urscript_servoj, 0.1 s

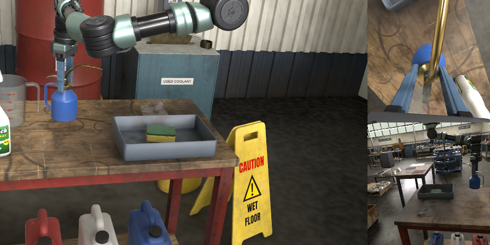R joints -93 73 87 90 -73 -92 -54, 374 338 186, 0 0 -100, -84 54 0, 39. Torso joints 731. Camera -1005 468 731, 85 -32 -42, -30 -95 12
servoj([-1.6195, 1.2762, 1.5232, 1.5656, -1.2734, -1.6125, -0.9362])
rq_move(130)
set_torso([0.731])

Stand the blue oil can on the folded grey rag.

servoj([-1.5602, 1.2648, 1.5321, 1.6399, -1.2680, -1.6262, -1.0686])
rq_move(255)
